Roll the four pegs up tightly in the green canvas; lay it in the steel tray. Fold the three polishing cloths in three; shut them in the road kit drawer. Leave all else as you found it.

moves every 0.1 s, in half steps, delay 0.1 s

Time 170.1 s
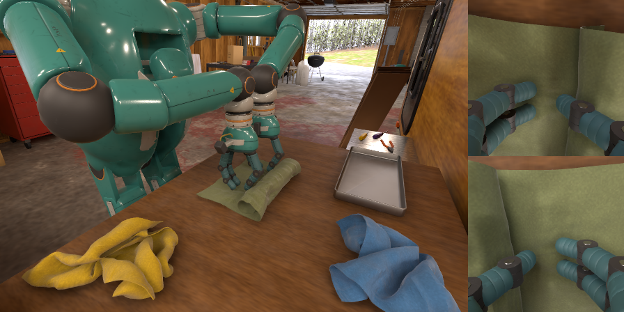C524 R506576384508600495415509552018t500482645i512517647m488517646e448521335 L522578410509600495585490448018t500518645i512483646m488483646e543483473

R512502493 L510500494
R510502494 L510500494
R508502495497500495500 L507504496496500493500
R506504499493500488500 L503506498493500488500
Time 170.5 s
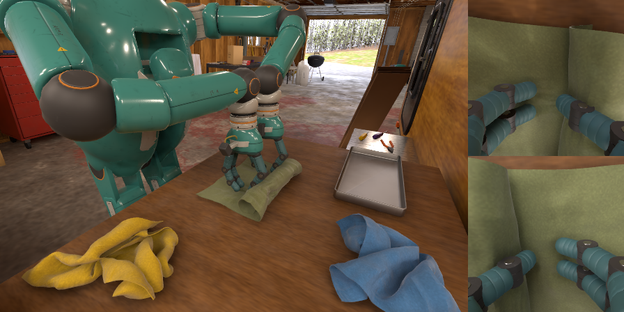C524 R509577382508600495415509552018t500482645i512517647m488517646e448521335 L525578409509600495585490448018t500518645i512483646m488483646e543483472

R503504501489500483500 L502506499491500485500e500496496
R500504500489500483500 L502504499489500483500
R499504498494500490500 L501502497
L502502499498500497500
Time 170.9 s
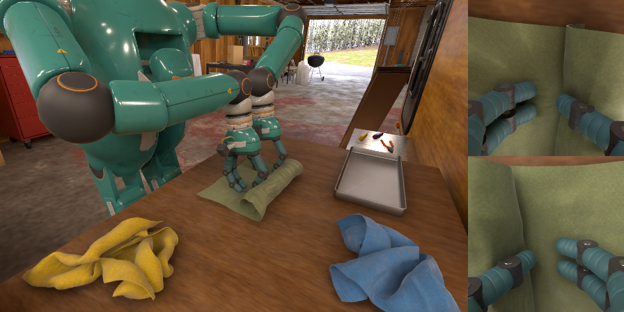C524 R510577382518598488417522551018t500482645i512517647m488517646e447521335 L526579408519598489583478449017t500518645i512483646m488484646e542483472

hold
Li500499501
Rt500498500i500503500m500502500 Lt500503501i500497501m500497501
R500502500501500502500i500504500m500503500 L500502500501500502500i500496501m500496501
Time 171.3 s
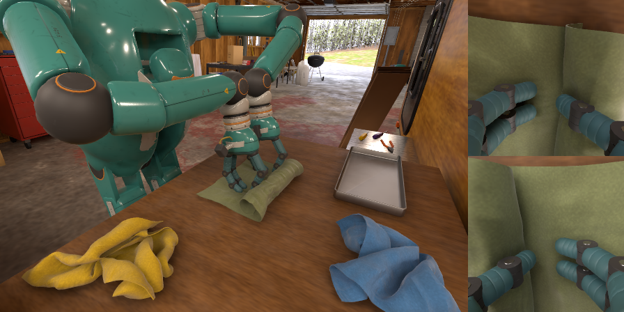C524 R510578382520597488417523551018t500482645i512516646m488517646e447522335 L526579408521597488583476450017t500518645i512484646m488484646e542483472

R500502500503500505500t500496500i500506501m500505501 L500502500503500505500t500505501i500494501m500494501
R497502499504500507500i500506501m500506501 L498502501504500507500t500505500i500493501m500493501
R496502500503500505500t500496500i500508501m500508501 L498502501503500505500t500506500i500492501m500492501
R496502500501500506500i500508501m500508501 L497502502503500505500t500505500i500491501m500491501
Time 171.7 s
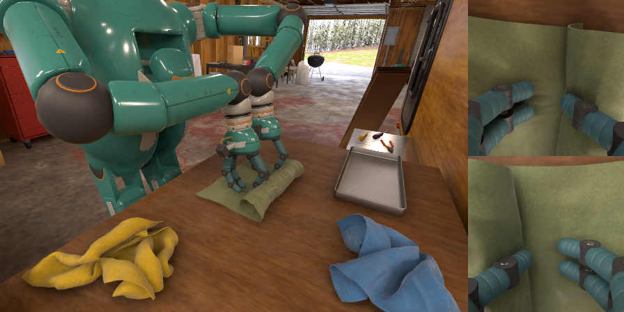C524 R510578382517598490416520551024t500478645i512519646m488520646e447521335 L525579408517598490584480449025t500523646i512481646m488481646e542483472

R497502502501500506500t500496500i500510501m500509501 L495502503503500505500t500506500i500490501m500490501
R495502503503500505500t500496500i500509501m500509501 L496504505503500505500i500490501m500490501
Rt500494501i500510501m500510501 L496504505t500505500i500489501m500489501
R495504503502500503500i500509501 L495504503502500503500i500490501
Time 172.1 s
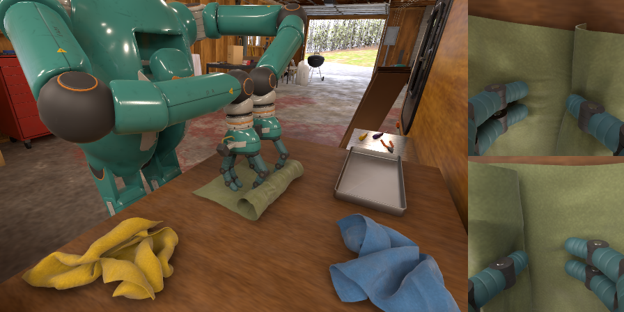C524 R509577382514599491416516552033t500475645i512525646m488525646e447521335 L525579409515599491584483449034t500527646i512476646m488476646e542483472

R495504503502500503500t500494500i500510500m500509500 L495504503502500503500t500506499i500489500m500489500
R495504503502500503500 L495504503502500503500i500490500
R495504503502500503500t500496500m500507501 L495504503502500503500t500505500i500491501m500491501
Rt500499500i500504501m500504501 Lt500502501i500495501m500495501
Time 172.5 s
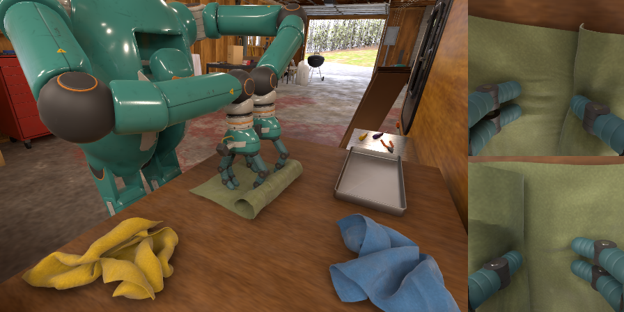C524 R508577383511599493416514552046t500469645i512532646m488531646e447521335 L524578409512599493585486449046t500532645i512469646m488469646e543483472

Rt500507499i500496500m500496500 Lt500493499i500505500m500505500
Rt500513497i500491499m500491499 Lt500486497i500511498m500511498
Rt500516496i500488498m500488498 L499504503t500484496i500512498m500512498
Li500510498m500510498
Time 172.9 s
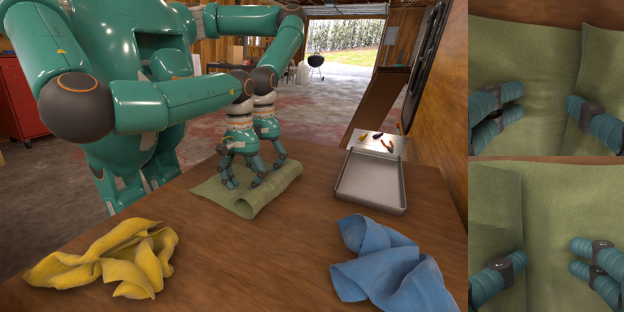C524 R508578383511599493415513552033t500477644i512527645m488526646e447521335 L523579409512599493585487449032t500523643i512474645m488474645e543483472

R500500500t500504500i500495500m500495500 Lt500509503i500495502m500495502
Rt500486504i500507502m500508502
Lm500492502
Rt500489502 Li500495501m500495501
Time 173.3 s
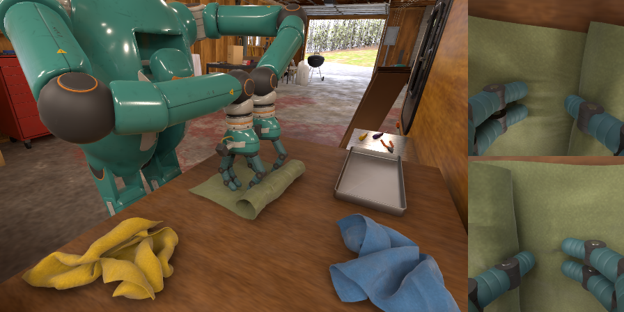C524 R508578383511599493415513552030t500477645i512524646m488524646e447521335 L524579409512599493585486449036t500527645i512475646m488475646e543483472

Li500495501m500495501
Ri500503501m500504501
Li500495501m500495501
Rm500504501
Ri500503501 Li500495501
Rm500504500 Lm500495501
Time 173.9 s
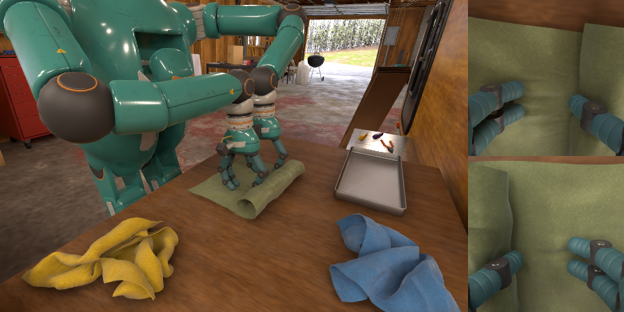C524 R508577383511599493415513552041t500470646i512528647m488527647e447521335 L524579409512599493585486449040t500529645i512472646m488472646e543483472

Rm500505500
Rt500499500i500504500m500506500 Lt500502500i500494501m500494501
R498502501t500498500i500506500m500506500 L498504501501500502500t500503500i500493501m500493501
R497502502501500502500m500505501 L497504502t500502500i500493501
R495502503t500495500i500508501m500507501 L495504503501500502500t500505500i500490501m500490501
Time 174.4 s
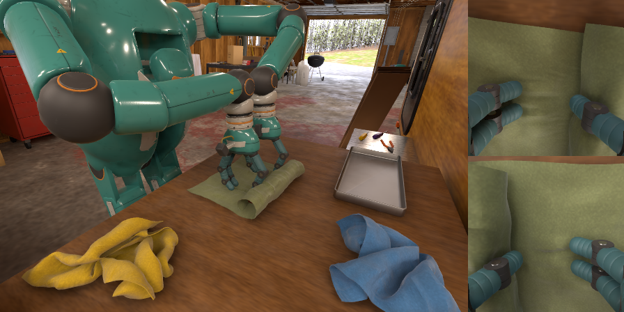C524 R508577383511599493415513552044t500469645i512530646m488531646e447521335 L524579409511599494585487449044t500531645i512470646m488470647e543483472

R495502503501500502500t500495500i500508501m500507501 L493504504501500502500t500505500i500490501
Rt500495500 L495504503501500502500t500505500m500491500
Rt500496500 Lm500493500
Rt500498500
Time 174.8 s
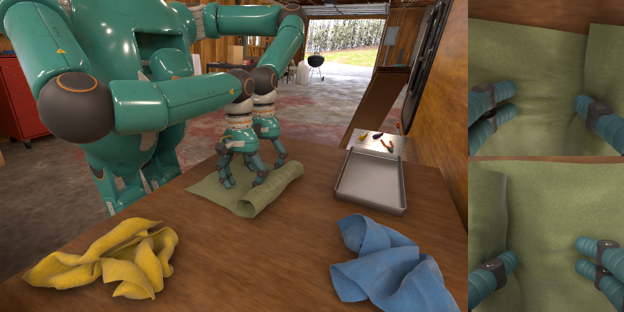C524 R507577383510599494415511552053t500465645i512535647m488535647e447521335 L523578410510599494585489448054t500535645i512465647m488464647e543483472

Lt500499500i500499500m500499500
Rt500504500i500498500m500498500 Lt500493499i500505499m500505499
Rt500510499i500493499m500493499 Lt500487498i500510499m500510499
R497502502t500515497i500488498m500488498 Lt500487497i500511498m500511498
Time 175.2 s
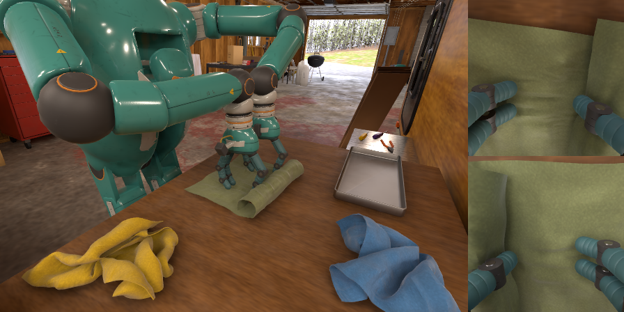C524 R507577383509599494415511552051t500466645i512534647m488534647e447521335 L522579410510599494585489448048t500532645i512467646m488466646e543483472

R497500502t500515496i500487497m500487497 Lt500505501i500497501m500499501
R494496501t500496501i500501501m500501501 Lt500510502
R494494501
Rm500506502 Li500495501m500495501
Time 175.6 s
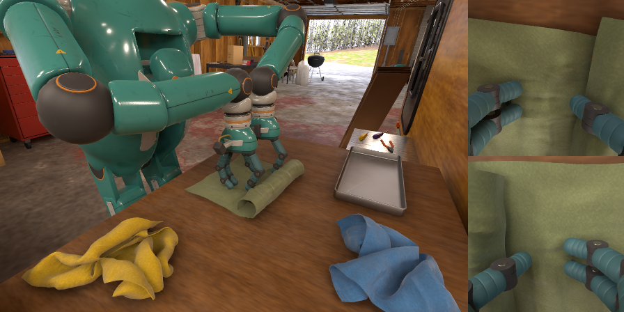C524 R506577384510599494415511552034t500475644i512526646m488526646e447522335 L523579410510599494585489448046t500532645i512470646m488469646e543483472

Li500495500
L500500500i500495501
R500500500 Lm500496501
Li500496501
Lm500497500
hold
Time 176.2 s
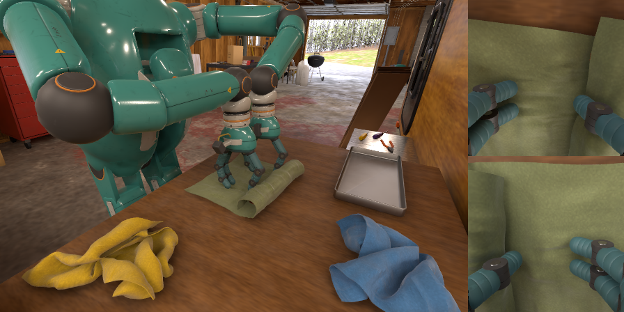C524 R506577384510599494415511552043t500469645i512530647m488530647e447521335 L523578410510599494585489448051t500534645i512466647m488466647e543483472

R500500500 Li500498500
R494486499
R487468498t500497500i500503500m500503500 Lm500499500
R486464492503500498500t500496500i500504500m500504500 Li500498500
R489470483508500497500i500504500m500504500
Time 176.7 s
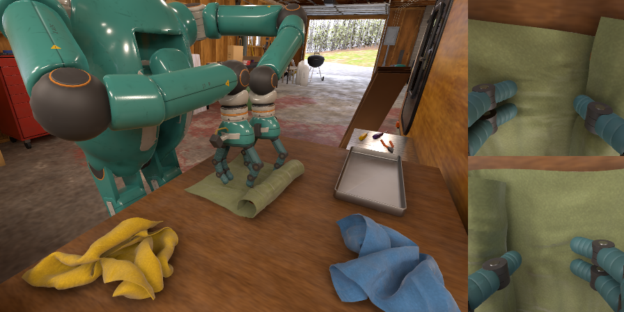C524 R504572384510599494415511552046t500468645i512531647m488531647e447520333 L523578410510599494585489448052t500534645i512466647m488465647e543483472

R492474472516500495500 Li500499500m500499500
R492478465523500491500 Lm500500501
R492482460529498489500 Lm500500501
R493484458530498488500t500497500i500503500m500502500 Lm500501500
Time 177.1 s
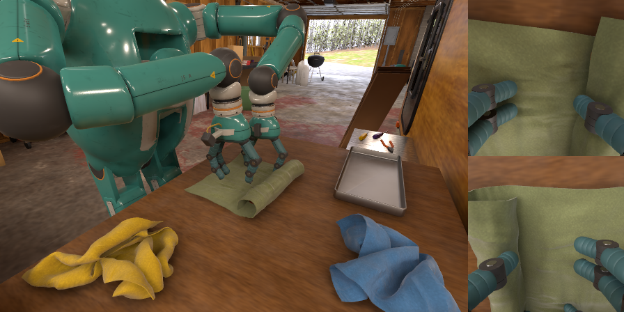C524 R502567378515599508416509553051t500466645i512534647m488534647e438518327 L523578410510599494585489448052t500534645i512466647m488466647e543483472

R496490455529498489500t500495500i500504500m500504500 Li500500501
R496496455529498489500 Li500501500
R498502454528500488500
R500508451528500488500
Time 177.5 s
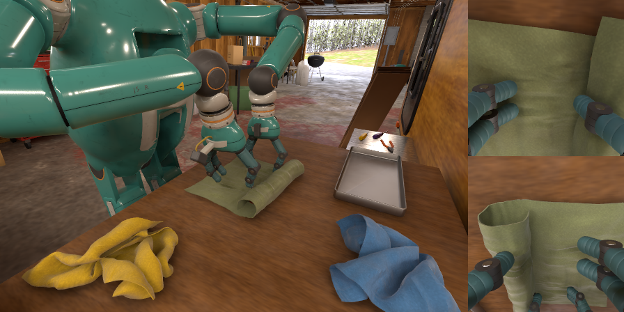C524 R501564368523593529415504553059t500461645i512537647m488537647e422518320 L523578410510599494585489448051t500534645i512466647m488467647e543483472

R502510447528498488500i500501500 Li500501500
R505512443528498485500
R506514445527498486500
R505516452523498488500
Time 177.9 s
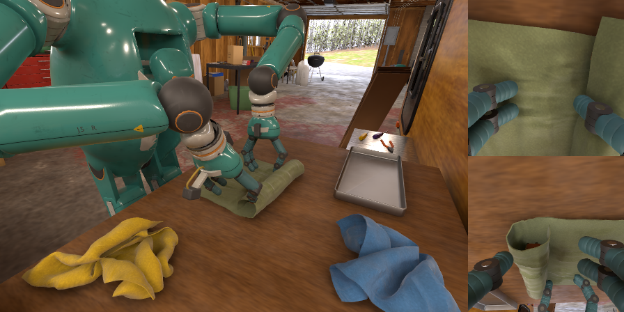C524 R502566357532582548415502553060t500461645i512538647m488537647e410520318 L523578410510599494585489448051t500534645i512466647m488467647e543483472

R506514461520500490500
R505510471515500493500
R502506485507500496500
hold
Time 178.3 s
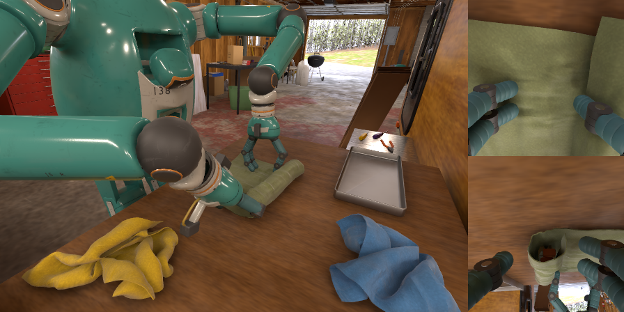C524 R503568349536572559415500552060t500461645i512538647m488537647e407524320 L523578410510599494585489448051t500534645i512467647m488467647e543483472

R500502500500500500500
hold
Rt500502500i500498500m500499500 Lt500498500i500503500m500502500
R496498505498500501500t500503500i500497500m500497500 Lt500496500m500503500
R492494510495500503500t500502500i500498500m500499500 L498500501t500490498i500508499m500508499
R489492516490500506500 L497498502t500484496i500512497m500513497
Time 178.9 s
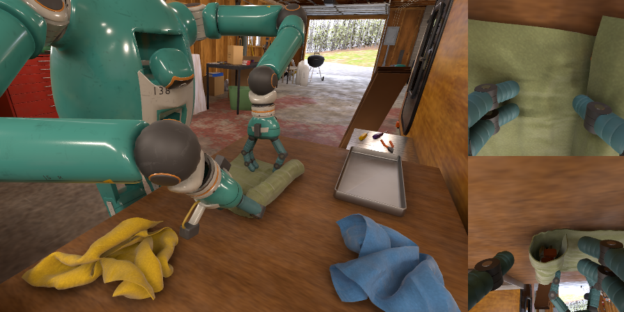C524 R503568350537572559415500552058t500462645i512537647m488537647e407525320 L523578410510599494585489448048t500533645i512468647m488468647e543483472

R487490525488500507500t500502500i500497500m500497500 L497494502i500511498m500511498
R488490531486500508500t500503500i500498500m500498500 L495490503t500505502i500498501m500498501
R490490532483500511500t500501500 L493488504
R489490540481498512500t500503500i500497500m500497500 L493484504
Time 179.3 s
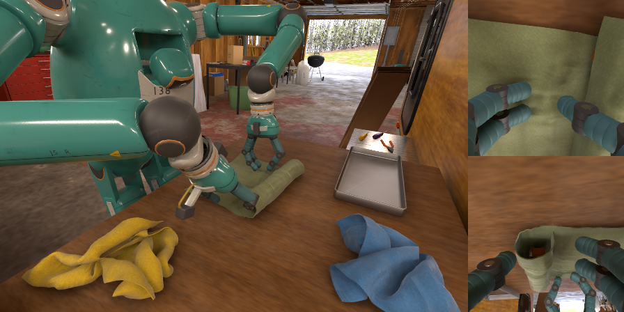C524 R501567353533578553415501553054t500464645i512535647m488535647e406522318 L522578410510599494585489448023t500519642i512479645m488479645e543482472

R492492547481498514500t500509499i500493499m500493499 L493480507t500499501i500502501m500502501
R492494552481500514500t500505500i500495500m500495500 L489482509t500496500i500502500m500502500
R491496553480500513500t500504500i500495500m500495500 L486486508t500498500
R487500555478500514500t500504500i500496500m500496500 L481488512501500502500t500496499i500503499m500503499
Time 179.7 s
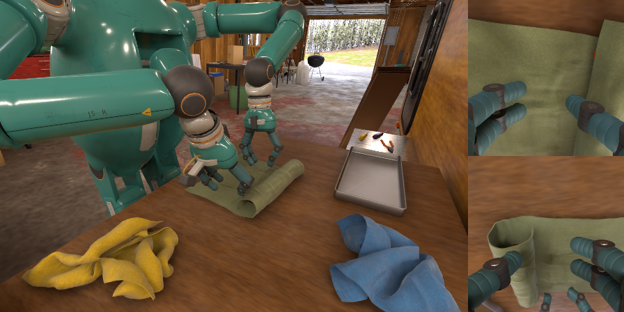C524 R498565364524588540415500552042t500471645i512529646m488530646e413518318 L520573412510599494585488448034t500526646i512475647m488475647e543479474

R486504561478500514500t500504500i500495500m500495500 L480490517502500503500t500491497i500507498m500507498
R485506563478500514500t500504499i500497499 L478494521503500505500t500498500i500501500m500501500
R487508562478500514500t500501500i500499500m500499500 L478494521503500505500t500496499i500503500m500503500
R486510558480498513500t500504500i500496500m500495500 L477496519503500505500t500503501i500498501m500498501
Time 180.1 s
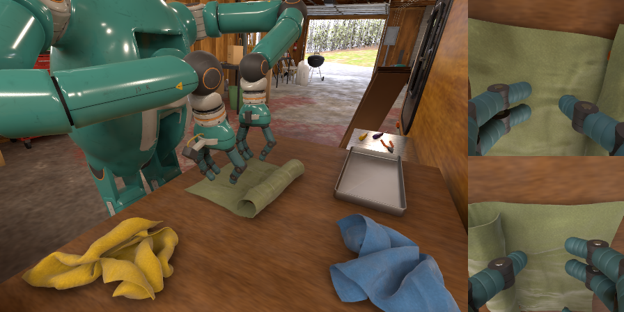C524 R495566375516595526415500552034t500474645i512525646m488525646e424518321 L516571415508600495585490448024t500520644i512479645m488479645e543478475

R485512552481498514500t500503501 L477498519503500505500t500497500i500502500m500502500
R484516546482500513500t500503500i500496500 L475508520504500507500t500501501i500500501m500500501e501500502
R484522543483500511500t500503499m500497499 L472516520504500507500t500498500i500502500m500502500
R485524537485500509500t500501500m500499500 L476520518503500505500t500501501i500501501m500501501
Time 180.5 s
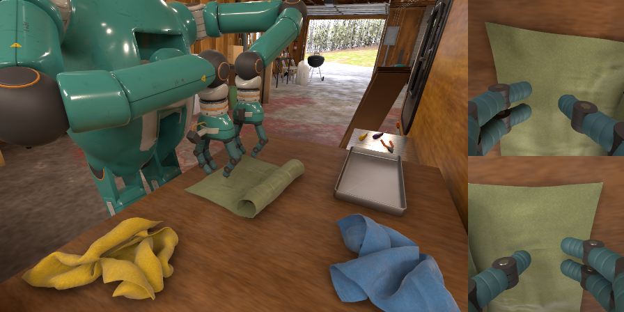C524 R492569388505599509415500552026t500478645i512521646m488520646e438520327 L510571420504600498585496448023t500520645i512479646m488479646e543478476

R489522528488500507500t500503500i500498500m500498500 L481520514503500505500i500501500m500501500
R493514516493500504500t500507498i500494498m500494498 L489514509
Rt500500501i500500501m500501500
R500500500i500502501
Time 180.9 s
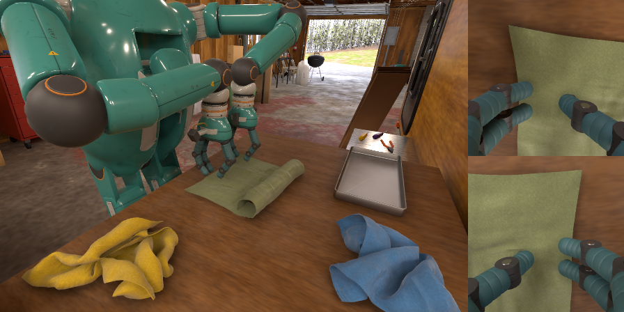C524 R489574394500600500415500552020t500481644i512518646m488518646e445522333 L506575423500600500586500448023t500521646i512480647m488480647e544481476

Ri500503501
L500500500
R498506501t500499500 L498506501
R497514502 L497514502
